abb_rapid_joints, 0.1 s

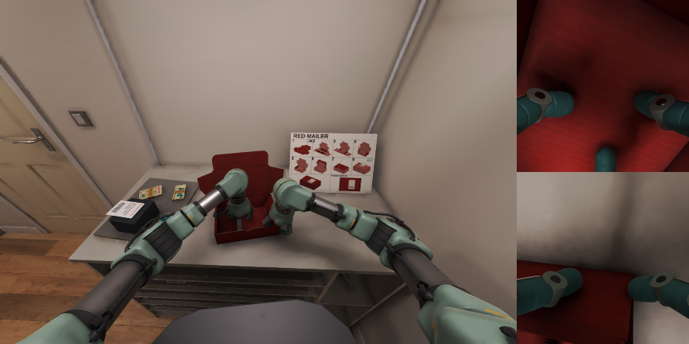R joints 55 28 -65 102 89 -117 -54, 519 -123 41, 22 2 -97, -89 41 -19, 39, tips 0 -27 144, 19 21 143, -23 15 144. L joints 57 5 -58 68 91 -123 -29, 560 29 16, 1 0 -100, 51 86 1, 55, tips 0 36 145, 29 -17 144, -32 -16 145. Torso joints 435. Base. Camera 109 -8 634, 79 -7 -61, -9 -100 0
T_ROB_R: MoveAbsJ [54.9,27.9,-64.7,102.2,89.2,-117.0,-54.1], vmax, fine, tool0;
T_ROB_R: g_MoveTo 38.6;
T_ROB_R: Set_thumb [0.0,-26.7,143.9];
T_ROB_R: Set_index [18.8,20.6,142.5];
T_ROB_R: Set_middle [-23.1,14.8,143.9];
T_ROB_L: MoveAbsJ [57.4,5.4,-58.4,67.7,90.9,-122.8,-28.7], vmax, fine, tool0;
T_ROB_L: g_MoveTo 54.5;
T_ROB_L: Set_thumb [0.0,36.4,145.2];
T_ROB_L: Set_index [29.0,-16.8,144.2];
T_ROB_L: Set_middle [-32.3,-15.7,144.7];
Set_torso [435.3];
Set_base [0.0,0.0,0.0];

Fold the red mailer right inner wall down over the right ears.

T_ROB_R: MoveAbsJ [54.6,27.2,-64.0,100.0,86.5,-115.5,-54.7], vmax, fine, tool0;
T_ROB_R: g_MoveTo 24.6;
T_ROB_R: Set_thumb [0.0,-26.4,143.8];
T_ROB_R: Set_index [14.8,16.6,141.0];
T_ROB_R: Set_middle [-20.9,12.6,142.7];
T_ROB_L: MoveAbsJ [56.7,5.1,-58.5,66.4,90.1,-121.9,-30.1], vmax, fine, tool0;
T_ROB_L: g_MoveTo 63.5;
T_ROB_L: Set_thumb [0.0,40.3,146.9];
T_ROB_L: Set_index [34.2,-19.9,146.1];
T_ROB_L: Set_middle [-34.2,-19.6,146.5];
